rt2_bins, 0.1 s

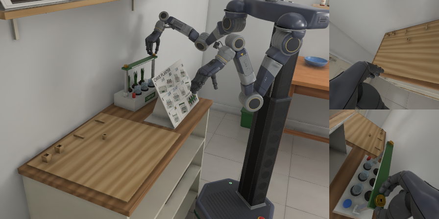R 412 -581 279, -1 0 -100, 88 48 -1, 30, tips 15 24 124, 24 70 126, 7 69 125, -10 40 65, -22 40 58. L 429 145 325, 0 0 -100, -100 0 0, 96, tips 15 12 123, 21 -106 124, 4 -106 125, -13 -107 122, -28 -104 102. Base. Camera 1070 1239 835, -34 -83 -45, -93 36 5

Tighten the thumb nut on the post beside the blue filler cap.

0 128 128 128 128 128 168 175 128 128 128 128 128 128 128 128 128 128 128 128 128 128 128 128 128 128 128 128 128 0 128 128 128 128 128 128 128 128 128 128 128 128 128 128 128 128 128 128
